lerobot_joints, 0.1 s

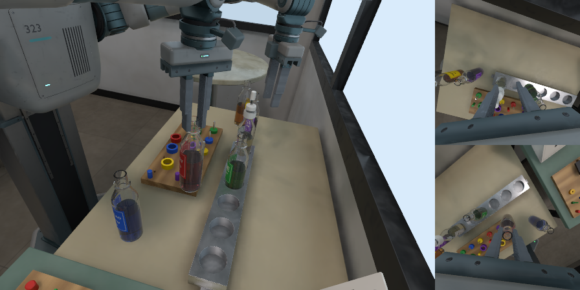R joints 112 21 -98 105 -69 86 -64, 537 -38 286, -1 -1 -100, -56 -83 1, 26. L joints 111 38 -106 90 107 -87 84, 656 241 266, 0 -1 -100, 56 -83 1, 50. Torso joints 696. Base. Camera 735 -447 559, -26 77 -59, 92 38 9
{"right_j1.pos": 112.3, "right_j2.pos": 21.3, "right_j3.pos": -97.8, "right_j4.pos": 104.9, "right_j5.pos": -69.4, "right_j6.pos": 85.8, "right_j7.pos": -64.3, "right_grip.pos": 20, "left_j1.pos": 111.2, "left_j2.pos": 37.9, "left_j3.pos": -105.8, "left_j4.pos": 89.8, "left_j5.pos": 107.0, "left_j6.pos": -87.3, "left_j7.pos": 83.5, "left_grip.pos": 39, "t1.pos": 696.0, "forward.pos": 0.0, "left.pos": 0.0, "turn_left.pos": 0.0}

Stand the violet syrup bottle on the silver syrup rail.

{"right_j1.pos": 110.0, "right_j2.pos": 15.4, "right_j3.pos": -100.0, "right_j4.pos": 88.7, "right_j5.pos": -70.5, "right_j6.pos": 86.2, "right_j7.pos": -64.6, "right_grip.pos": 12, "left_j1.pos": 112.5, "left_j2.pos": 48.5, "left_j3.pos": -105.5, "left_j4.pos": 95.4, "left_j5.pos": 104.7, "left_j6.pos": -90.3, "left_j7.pos": 61.3, "left_grip.pos": 39, "t1.pos": 696.3, "forward.pos": 0.0, "left.pos": -0.1, "turn_left.pos": 0.0}
